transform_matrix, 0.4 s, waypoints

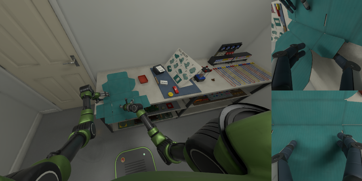R 588 -17 21, 72 4 -69, 12 -99 6, 111, tips 0 -65 145, 12 63 147, -12 64 146. L 680 174 62, 20 -71 -67, -5 68 -73, 61, tips 0 40 145, 12 -38 146, -12 -39 146. Base. Head -12 52. Camera 104 -15 843, 60 -13 -79, -21 -98 0
right matrix: 0.682 0.119 0.722 0.588 0.127 -0.991 0.043 -0.017 0.720 0.062 -0.691 0.021; gripper: 0.111; thumb: 0.000 -0.065 0.145; index: 0.012 0.063 0.147; middle: -0.012 0.064 0.146
left matrix: -0.979 -0.049 0.198 0.680 -0.178 0.677 -0.714 0.174 -0.099 -0.734 -0.671 0.062; gripper: 0.061; thumb: 0.000 0.040 0.145; index: 0.012 -0.038 0.146; middle: -0.012 -0.039 0.146
base: 0.000 0.000 0.000
head: -0.208 0.906

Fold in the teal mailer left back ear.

right matrix: 0.696 0.123 0.707 0.586 0.133 -0.990 0.041 -0.018 0.706 0.065 -0.706 0.008; gripper: 0.096; thumb: 0.000 -0.062 0.146; middle: -0.012 0.056 0.148
left matrix: -0.978 -0.056 0.200 0.633 -0.185 0.675 -0.714 0.123 -0.096 -0.735 -0.671 0.087; index: 0.012 -0.038 0.147; middle: -0.012 -0.038 0.147
base: 0.001 0.000 0.000
head: -0.206 0.907
